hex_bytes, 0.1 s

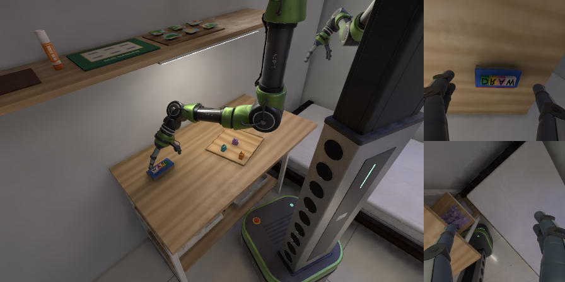R 637 507 1352, 0 100 4, 99 -1 15, 126, tips 0 -75 146, 12 74 147, -12 74 147. L -248 659 673, -19 98 4, -68 -10 -73, 126, tips 0 75 145, 12 -74 146, -12 -74 147. Base. Camera 757, -4 65 76, 100 6 0

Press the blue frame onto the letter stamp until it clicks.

8008008008008008000008008008008008008008008008008287E37A17CF7AF7FE000800800800800800800800800800800800800
